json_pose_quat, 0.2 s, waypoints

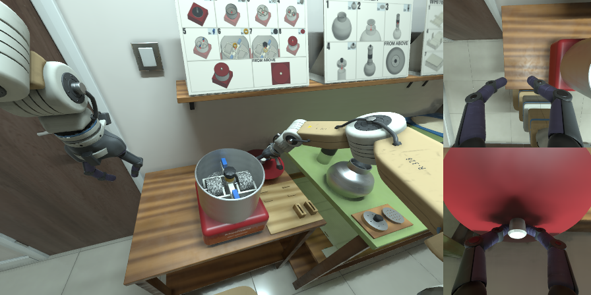R 621 -377 75, 50 0 -86, 0 100 0, 24, tips 0 -20 145, 0 20 146. L 421 162 326, 24 2 -97, 3 -100 -2, 35, tips 0 26 146, 0 -26 147. Base. Head -14 38. Camera 113 -22 615, 76 -19 -62, -24 -97 0
{"right": {"position": [0.621, -0.377, 0.075], "rotation": [0.260, -0.002, 0.965, 0.002], "gripper": 0.024, "thumb": [0.000, -0.020, 0.145], "index": [0.000, 0.020, 0.146]}, "left": {"position": [0.421, 0.162, 0.326], "rotation": [0.010, -0.993, -0.012, -0.120], "gripper": 0.035, "thumb": [0.000, 0.026, 0.146], "index": [0.000, -0.026, 0.147]}, "base": [0.000, 0.000, 0.000], "head": [-0.245, 0.663]}

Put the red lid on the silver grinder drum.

{"right": {"position": [0.598, -0.379, 0.128], "rotation": [0.258, -0.002, 0.966, 0.002], "gripper": 0.010, "thumb": [0.000, -0.001, 0.137], "index": [0.000, -0.008, 0.132]}, "left": {"position": [0.420, 0.163, 0.326], "gripper": 0.036}, "head": [-0.244, 0.663]}
